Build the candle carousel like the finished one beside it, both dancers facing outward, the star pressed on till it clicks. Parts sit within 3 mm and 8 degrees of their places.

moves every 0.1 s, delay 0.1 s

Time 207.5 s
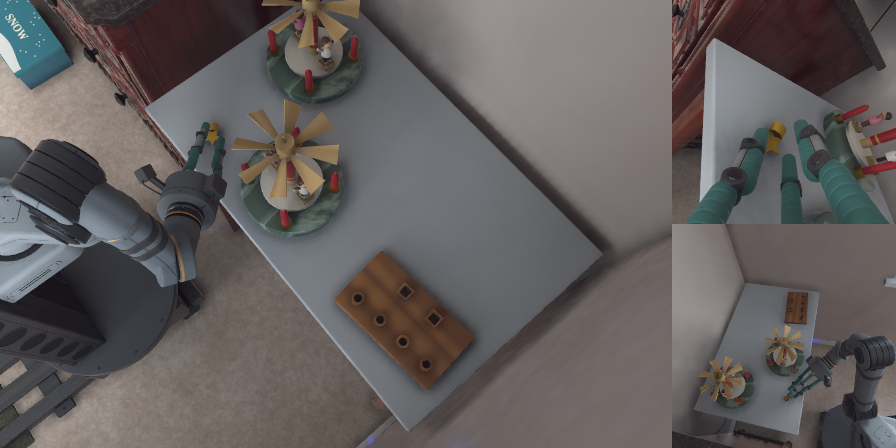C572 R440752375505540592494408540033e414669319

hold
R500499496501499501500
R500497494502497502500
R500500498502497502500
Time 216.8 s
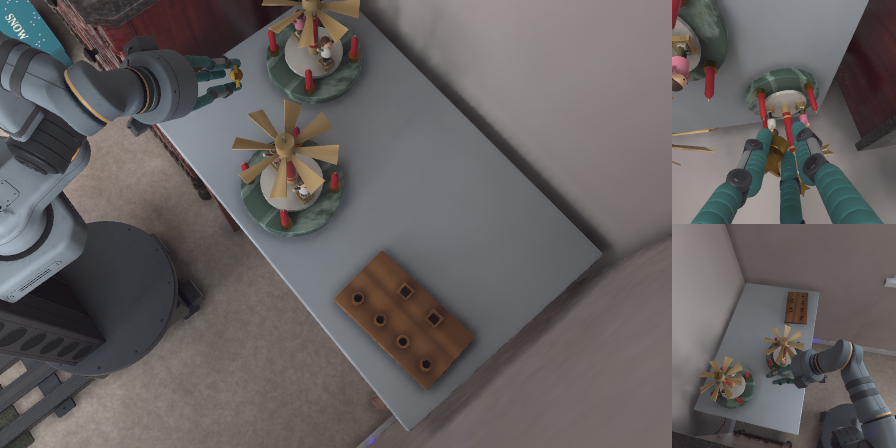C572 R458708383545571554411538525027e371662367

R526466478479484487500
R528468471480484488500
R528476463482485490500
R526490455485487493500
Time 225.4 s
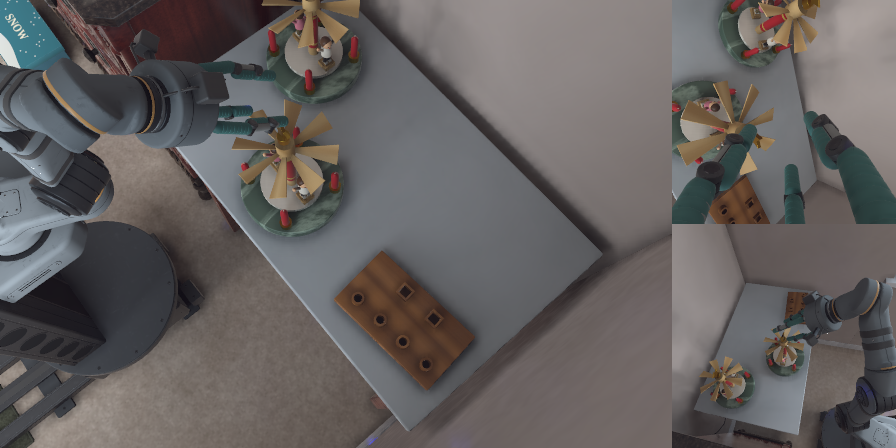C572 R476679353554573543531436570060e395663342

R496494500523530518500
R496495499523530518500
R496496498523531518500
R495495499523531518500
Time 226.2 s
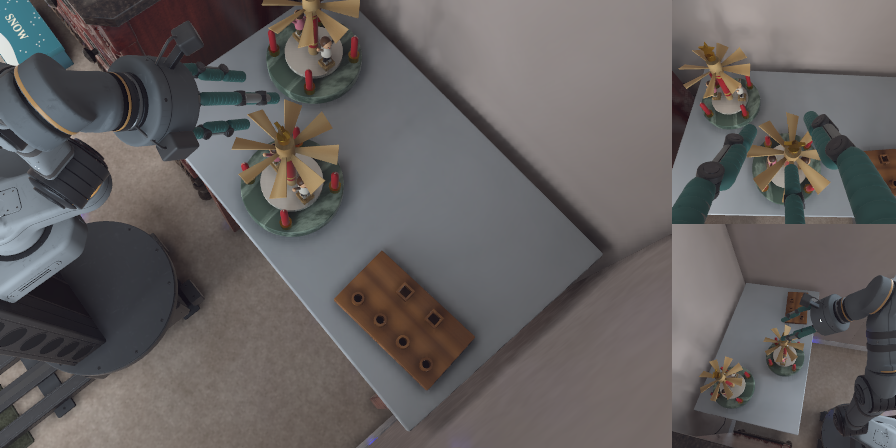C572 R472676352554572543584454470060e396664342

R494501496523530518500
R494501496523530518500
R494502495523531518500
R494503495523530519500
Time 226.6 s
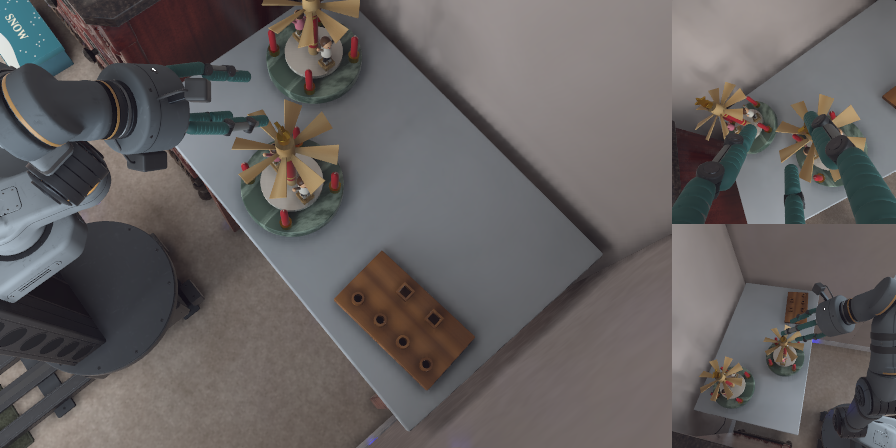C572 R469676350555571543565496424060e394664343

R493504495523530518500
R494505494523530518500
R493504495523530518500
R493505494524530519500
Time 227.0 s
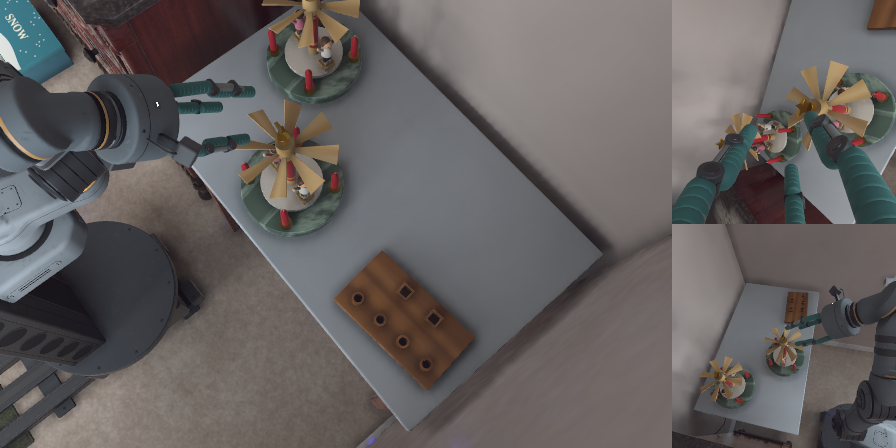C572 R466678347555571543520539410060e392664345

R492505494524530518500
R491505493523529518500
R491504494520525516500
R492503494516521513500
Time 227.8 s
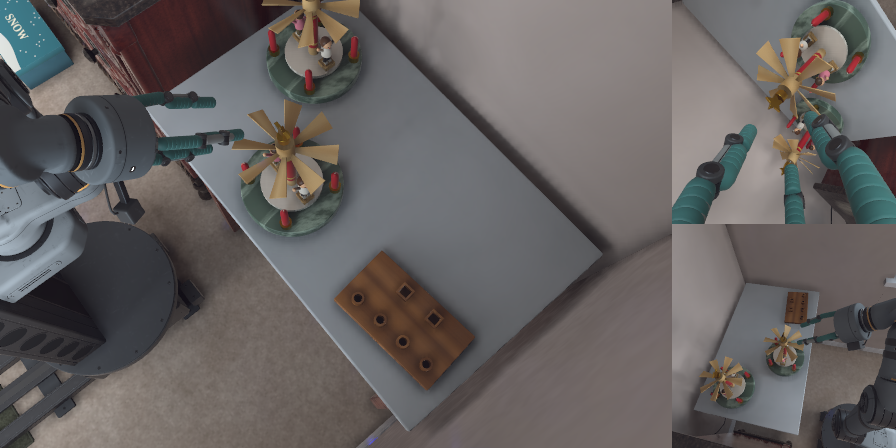C572 R460680343556570544446571455060e388663347

R500500501500500501500
hold
R500500500
hold
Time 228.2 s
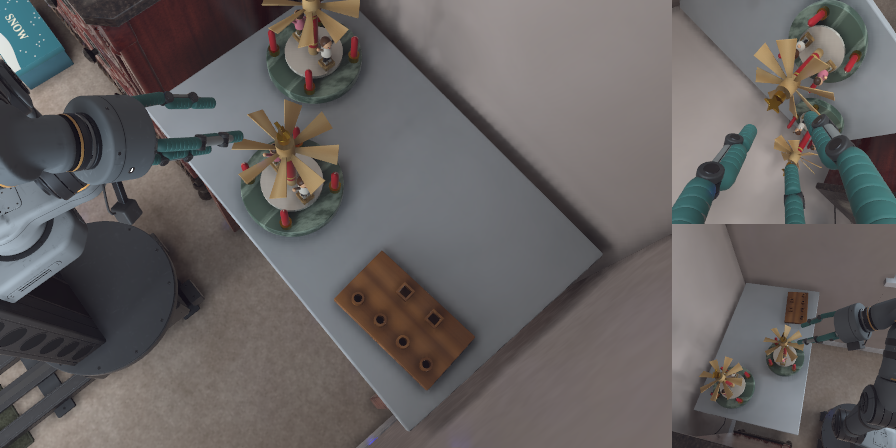C572 R460680343556571543444571456060e388663347

hold
hold
hold
hold
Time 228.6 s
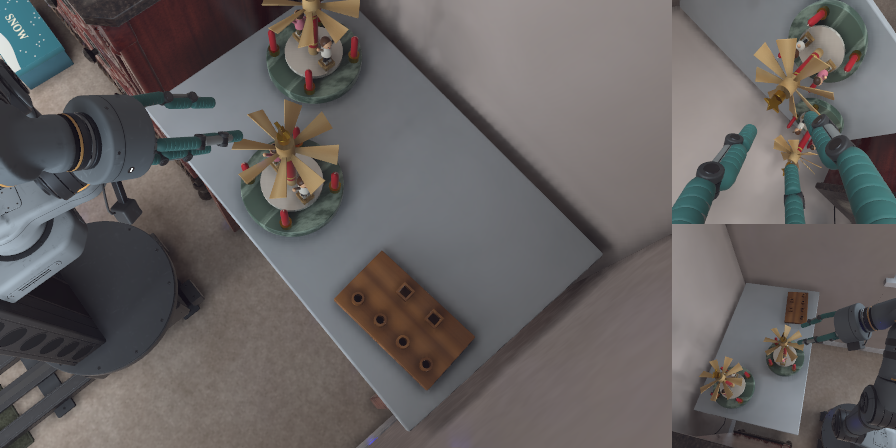C572 R459680343556571544444571456060e388663347

hold
hold
hold
hold
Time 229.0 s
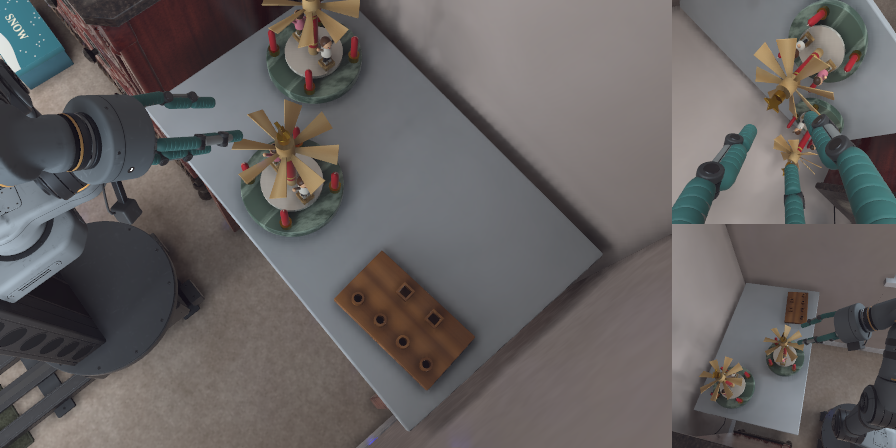C572 R459680343556571544445571456060e388663347

done
